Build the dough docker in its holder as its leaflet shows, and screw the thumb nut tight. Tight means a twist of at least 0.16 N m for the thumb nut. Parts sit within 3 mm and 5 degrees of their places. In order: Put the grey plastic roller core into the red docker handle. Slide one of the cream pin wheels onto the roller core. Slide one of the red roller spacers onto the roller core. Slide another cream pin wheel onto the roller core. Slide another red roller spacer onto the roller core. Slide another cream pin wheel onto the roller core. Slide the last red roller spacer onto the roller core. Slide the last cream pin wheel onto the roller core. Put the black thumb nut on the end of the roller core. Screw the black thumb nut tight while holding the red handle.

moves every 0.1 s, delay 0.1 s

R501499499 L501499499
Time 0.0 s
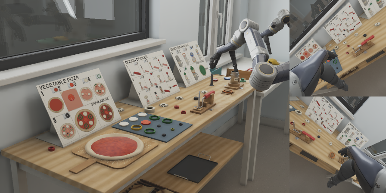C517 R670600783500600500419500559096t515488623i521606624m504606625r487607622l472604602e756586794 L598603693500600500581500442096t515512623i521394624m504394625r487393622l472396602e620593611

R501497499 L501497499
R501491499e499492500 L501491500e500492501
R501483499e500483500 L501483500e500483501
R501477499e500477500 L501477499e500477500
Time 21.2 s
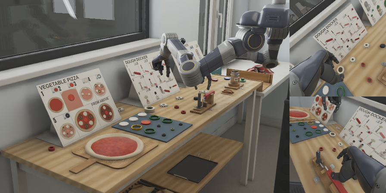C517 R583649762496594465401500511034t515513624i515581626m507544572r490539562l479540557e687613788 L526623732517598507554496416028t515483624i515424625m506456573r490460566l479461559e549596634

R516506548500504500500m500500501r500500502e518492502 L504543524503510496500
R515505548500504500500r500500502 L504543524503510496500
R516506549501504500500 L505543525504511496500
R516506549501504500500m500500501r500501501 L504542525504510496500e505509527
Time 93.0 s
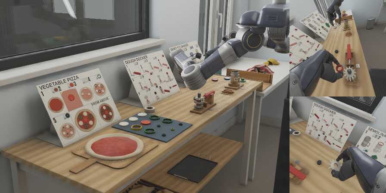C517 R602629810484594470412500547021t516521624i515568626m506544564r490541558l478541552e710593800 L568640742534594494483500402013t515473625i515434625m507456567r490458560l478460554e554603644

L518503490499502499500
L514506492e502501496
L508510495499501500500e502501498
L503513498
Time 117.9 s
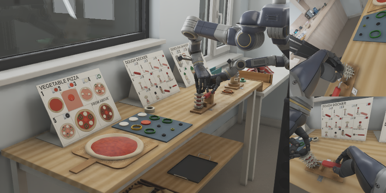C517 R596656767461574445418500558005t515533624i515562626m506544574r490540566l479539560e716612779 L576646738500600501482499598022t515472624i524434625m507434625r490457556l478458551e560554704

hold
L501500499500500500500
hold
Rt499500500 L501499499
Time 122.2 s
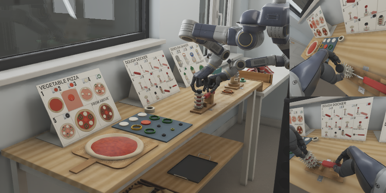C517 R596656767461574445418500558000t516538623i516559624m507544565r490542558l479541553e716612779 L576646738500600501594499533036t515479625i523427626m507428625r490460566l479461560e555559698

L501500500500487500500
L500499499
hold
Lt500497500i500503500m500502500
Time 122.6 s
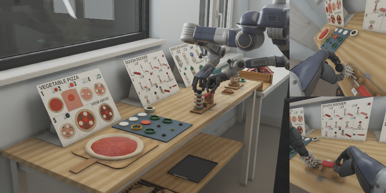C517 R596656767461574445418500558000t516538623i516559624m507544565r490543557l478542552e716613779 L576646738500600501580500560036t515479625i523427626m507428625r490460566l479461560e556562700

Lt500495500i500506500m500505500
Lt499495500
Lt499495500i500506500m500505500
Lt500495500i500501500m499500500
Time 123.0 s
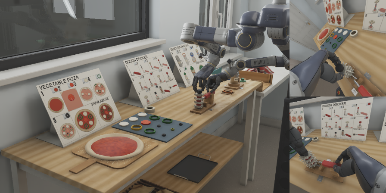C517 R596656767461574445418500558000t516538623i516559624m507544565r490543557l478542552e716613779 L576646738500600501580500560028t515475624i524432626m507431625r490460566l479461560e556562700

Lt500497499i500503499m499502499
Lt501491497i499506498m499505498r500500498l500500498
Lt501488496i499508497m500508497r500500497
L500500499500501500500t501491497i499506498m500506498r500500497l501500497
L500500499500518500500t501491498i499507499r500500497
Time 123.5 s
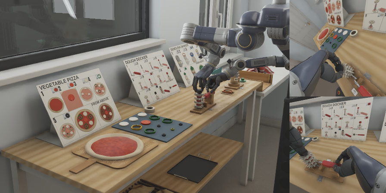C517 R596656767461574445418500558000t516538623i516559624m507544565r490543557l478542552e716613779 L576646738500600501580500559023t515471624i524434625m506433625r490460564l479461557e556562700

L501499499500539500500r500500497l501500498e495483493
L501499499500550500500t500490498r500500497l500500498
L501500499500553500500t500489497i499507498m500506498r500500497l500500498e490476482
Rt499502500 L501500499500553500500t500487497r500500497l500500498
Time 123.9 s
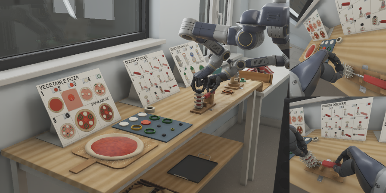C517 R596656767461574445418500558000t516538623i516559624m507544565r490543557l478542552e716611779 L576646738500600500600500505023t515472624i523434626m506433625r490460561l479460555e554556697

L500499499501552500500t501486496i499508498m500507498r500499497l500499498e488474470
L500499499501552500500t501485496m500508498l500499498
L501499499500552500500i499508498
Rt499501500i500498500 L501499499500552500500m500507498r500499499l500499499
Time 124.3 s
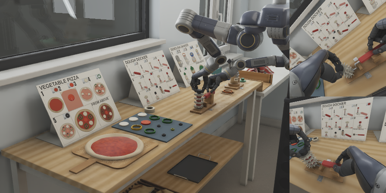C517 R596656767461574445418500558000t516538623i516559624m507544565r490543557l478542552e716612779 L576646738500600500573500431022t514472624i523435625m506434625r490460557l479460552e549546685

Rt499500500i500499500r500499501l501499501 L500499500501552500500e497477467
Rt499499500i499500500m500500501r500499502l501499502 L500499500501552500500
Rt499498500i500501500m500500503r500499503 L501499500500553499500r499499499l500499499
Rt499497500l500499502 L501500500500553499500
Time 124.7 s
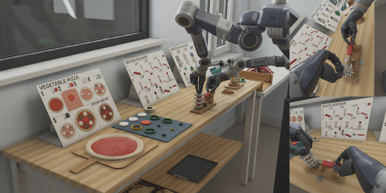C517 R596656767461574446418500558000t516538623i516559625m507544566r490542559l479541553e716612779 L576646738499600500502500400022t514472624i523435625m506434625r490459557l478459552e547536671

Ri500502501m500500503r500499502l500499502 L500499501500552499500
Rt499499500i500499500m500500502r500499502 L501499501500552499500e497512507
Rt499502499i500497499m499500500r501500500l501500500 L501499501500552500500e490529502
Rm500500498r500501498l501501498 L501500501500552500500e489540504
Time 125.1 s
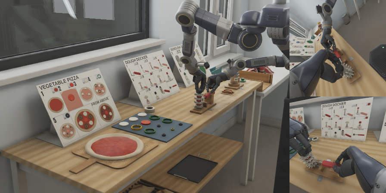C517 R596656767461574446418500558000t516537623i516559624m506544569r490541561l478540556e716612779 L576646738499600500422500437022t515472624i523435625m506435625r490458556l478458551e546539671

Rt499503499i500497499m500500497 L500500501500552500500
Rr500501498l500501498 L500499501499552500500e504527533
Rm500501498r500501498 L501500502499552500500e508526536
L502500501500552500500
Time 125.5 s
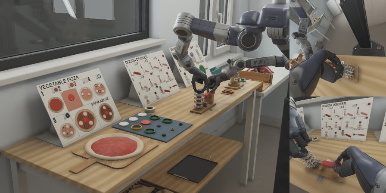C517 R596656767461574446418500558000t516538623i516559624m506544566r490542559l479541553e716612779 L575646738499600500400499502022t515472624i524435625m506434625r490458556l478458551e546549678

L502499501500552500500
L502500501499552500500
L502500501500552501500
L502499500500553501500
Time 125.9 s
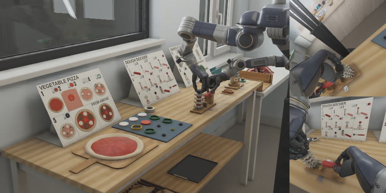C517 R596656767461574445418500558000t516538623i516559624m507545565r490542558l479541553e716613779 L575646738500600501439500579022t515472624i524435625m506434625r490458556l478458551e555555698

L502499500500551501500
L502499500500534500500
L502499500500514500500
Rt500503500m500500499l500500499
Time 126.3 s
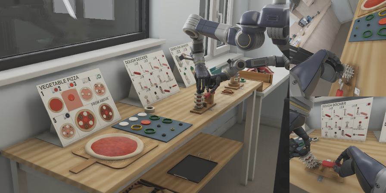C517 R596656767461574445418500558000t516538623i516559624m507545565r490542558l479541553e716613779 L575646738500600500486500599022t515472624i524435625m506434625r490458556l478458551e560553704

hold
Lt500488497i499506498m500505498r500499500
Rt499502499i500498499 Lt500495499i500503499m500502499
Rt499500500i500499500m500499501l500500501 Lt500501500i500499500m500499500r500501500
Rt499499500i499500500m500499502r500499501l501500502 Lt500502500i500499500m500499500r500501500
Rt499500500i500499500m500499503r500499502 Lt500503500i499498500m500498500
Rt499499500i500501500r500499502l501499502 L501500499t500504500i499497500m500497500
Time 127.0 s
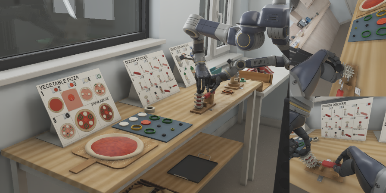C517 R596656767461574445418500558000t516538623i516559625m507544566r490542559l479541553e716613779 L576646738500600500486500599026t515473624i524432626m506432625r490459556l478458551e561553705

Rm500500502r500500502 Lt500505500i500495500m500495500r500501502l500502503
Rm500500502r500500502l500499502 Li500495500m500497500r500501506l500501503
Rt499501500i500499500l500500501 Li500498500r500501505l501502506
Rt499503499i500497499m500500499r500500499l500501499 Ll501501503
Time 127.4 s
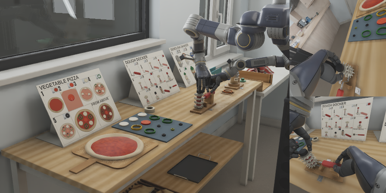C517 R596656767461574445418500558000t516538623i516559624m507544569r490541561l479540555e716613779 L576646738500600500486499599036t515478624i523427626m506428625r490460560l478459554e561553705

Ri500496499m500501498r500500498 L500500499500498500500r500500502l500500503
Ri500497499m500500497r500500497l500501498 L500500498500482500500r500500502l500500502
Rm500500498r499501498 L500499498500461500500r500500502
Rt499502499 L499499498500450500500r500500502
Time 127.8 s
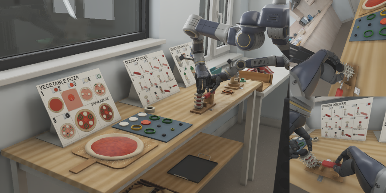C517 R596656767461574445418500558000t516538623i516559624m507544567r490541559l478541554e716613779 L576646738499600500475500597036t515479624i523427626m506428625r490460563l478460557e560554704

L499500499501447500500r500500502l500500501
L500500498501447500500r500500502e479497466
Rt499503499i500497499l500500499 L501499498501448499500
Rm500501499r500500499 L500499498501448499500
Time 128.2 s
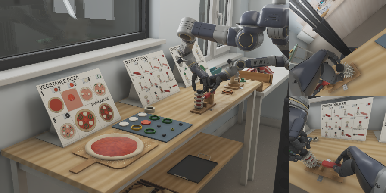C517 R596656767461574445418500558000t516538623i516559624m507544566r490542558l478541553e716612779 L575646738499600500414499551036t515479624i523427626m506428625r490460565l478460559e551555691

L500499498501448500500l501501501
L501499498501447500500
L501499499501447500500
L501500499501448500500
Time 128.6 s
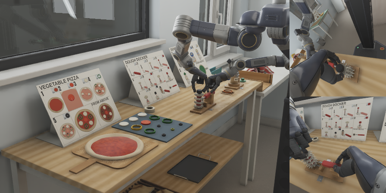C517 R596656767461574445418500558000t516538623i516559624m507545565r490542558l478541552e716612779 L575646738499600500404499474036t515479624i523427626m506428625r490460566l479461560e544550673

L501500498501448500500
L502499499501448500500
L502499499500448500500
L502499500500451500500
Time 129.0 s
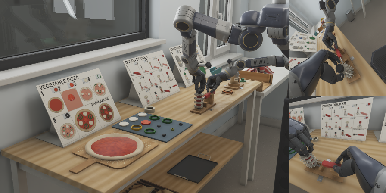C517 R596656767461574446418500558000t516538623i516559624m507545565r490542558l478541552e716612779 L576646738500600500452500412036t515479624i523427626m506428625r490460566l479461560e545538666

L501499500501455500500e517483532
L500499500501456501500e508500523
L500500498500453501500e498517516
L501501498499450501500e489538511
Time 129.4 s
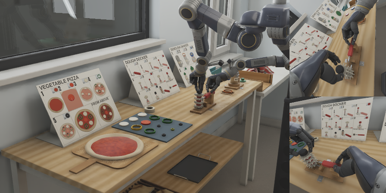C517 R596656767461574445418500558000t516538623i516559624m507545565r490542558l478541552e716612779 L576646739501600501522501402036t515479624i523427626m506428625r490460566l479461560e552530679

L502501497499448500500e488552511
L502501498499448500500
L502500499499448500500e508534532
L502500501499448500500e513528533
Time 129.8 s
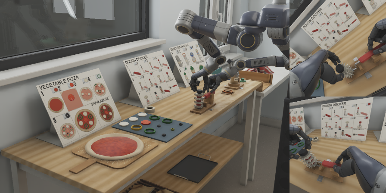C517 R596656767461574446418500558000t516538623i516559624m507545565r490542558l478541552e716613779 L575646738501600501585500447036t515479624i523427626m506428625r490460566l479461560e548548685

L502500501500448500500e513526528
L502500500500448500500e513523523
L501500500500447500500e512519520
L502500500500456500500
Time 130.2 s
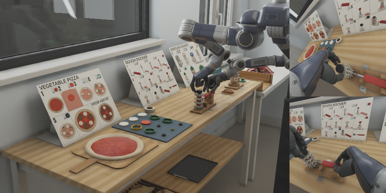C517 R596656767461574445418500558000t516538623i516559624m507545565r490542558l478541552e716612779 L575646738500600501597500524036t515479624i523427626m506428625r490460566l479461560e554559697

L501499500500477500500
hold
L500500499
hold
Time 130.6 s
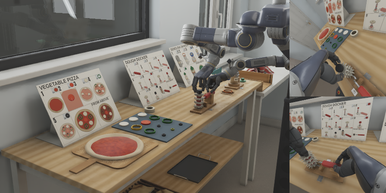C517 R596656767461574445418500558000t516538623i516559624m507545565r490542558l478541552e716613779 L576646738500600500579500561036t515479624i523427626m506428625r490460566l479461560e556563700

L501500499500500500500t500495500i500506500m500505500
hold
Li500506500m500505500
Lt500496500i500502500
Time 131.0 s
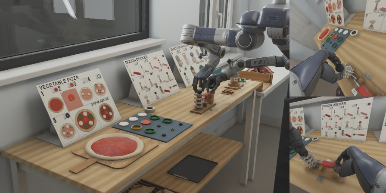C517 R596656767461574445418500558000t516538623i516559624m507545565r490542558l478541552e716613779 L576646738500600500579500561028t515475624i523432626m506431626r490460566l479461560e556564700

Lt500496500m501500499
Lt500499500i500503499m500502499
Lt500495498i500506498m500505498r500500499l500500499
Lt501489497i499509498m500508498r500500497l500500497
Lt501485495i499510497m500509497l501500497
Lr500500497
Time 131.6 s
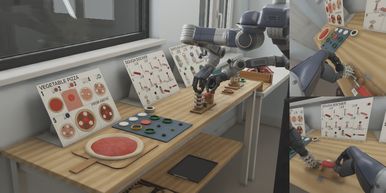C517 R596656767461574446418500558000t516538623i516559624m507545565r490542558l478541552e716613779 L576646738500600500579500561023t515472624i524434625m506433625r490460565l479461558e556564700

L500499500500508500500t501485496i499510498r500500497l501499497e499494499
L500499500500529500500
L501499500500546500500r500500497l500500498e493479490
L501500499500552500500r500499497l500500498e491476485
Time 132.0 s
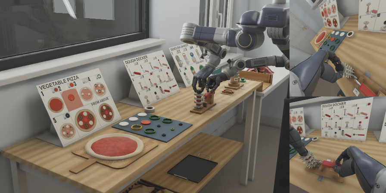C517 R596656767461574445418500558000t516538623i516559624m507545565r490542558l478541552e716612779 L576646738500600500590500544022t515471624i524435626m506434625r490460561l479460555e555561699

L501499499501553500500e489474479
L501499499501552500500
L501500499500552500500t503485496i498509497r500499498l500499498e487476468
L501500499500552500500
